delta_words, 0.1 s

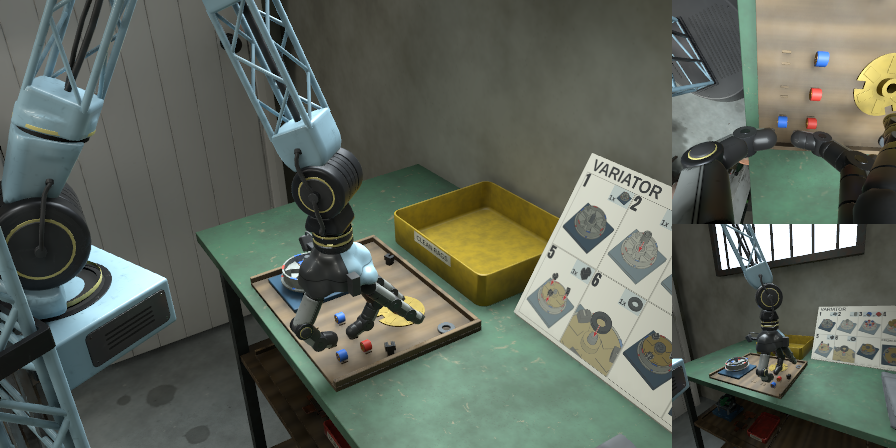R -50 706 906, -1 100 0, 88 1 47, 16, tips 0 -21 158, 30 124 157, 0 19 160, -30 123 159. Camera 759, -4 48 88, 100 9 0

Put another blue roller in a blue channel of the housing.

R down 4 tipaway 0 open 1t500500500i500500501m500500500r500501499
